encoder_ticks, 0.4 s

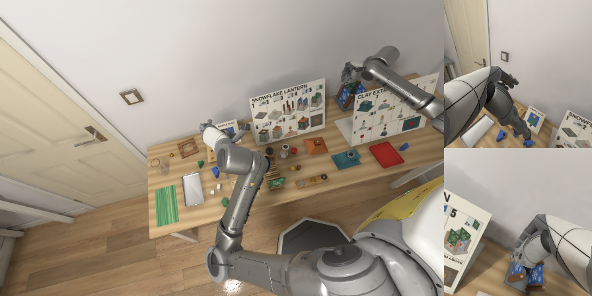R joints 16 44 -7 93 31 -68 36, 654 -516 1025, 4 10 -99, 94 -35 0, 4, tips 16 36 134, 17 65 135, 7 47 80, -11 44 71. L joints 22 36 -17 138 15 -89 90, 607 223 1259, 45 -52 -72, -83 -55 -11, 104, tips 9 10 133, 25 -112 135, 7 -113 135, -11 -113 131. Torso joints 927. Base. Camera 193 363 1853, 50 -14 -86, -49 -86 -15
2231,2553,1969,3106,2398,1273,2458,4,16,36,134,17,65,135,7,47,80,-11,44,71,2303,2455,1854,3616,2217,1034,3074,104,9,10,133,25,-112,135,7,-113,135,-11,-113,131,927,0,0,2048

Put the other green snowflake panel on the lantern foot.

2228,2507,1921,3249,2365,1126,2543,4,16,35,134,17,66,135,7,47,80,-11,44,71,2303,2455,1854,3616,2217,1034,3074,104,9,10,133,25,-112,135,7,-113,135,-11,-113,131,927,0,0,2048
